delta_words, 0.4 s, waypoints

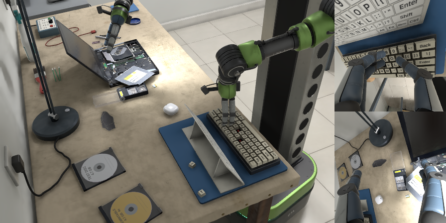R -265 602 1117, -42 83 -38, -18 33 93, 126, tips 0 -75 146, 12 74 147, -12 74 147. L 146 757 841, 0 97 -26, -1 26 97, 22, tips 0 21 146, 12 -18 146, -12 -18 147. Base. Camera 824, -5 64 76, 100 7 0

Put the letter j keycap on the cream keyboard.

R right 0 tipaway 0 L left 20 up 55 near 49 tipnear 2 ccw 1 tipleft 25 close 1t500499499i500500500m500500500 B500500500
